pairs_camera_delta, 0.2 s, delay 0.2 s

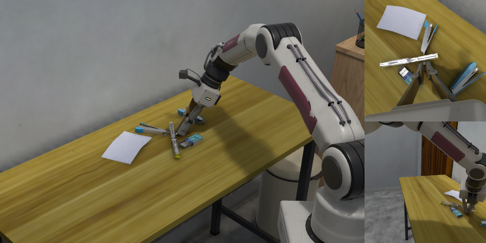R 0 24 1946, -48 79 38, -16 -51 85, 9. Camera 1033, 3 -86 -51

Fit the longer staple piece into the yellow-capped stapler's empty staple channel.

position x=+0 y=-10 z=-6 rotation rx=+0.5 ry=+0.5 rz=+0.2 grip=-3
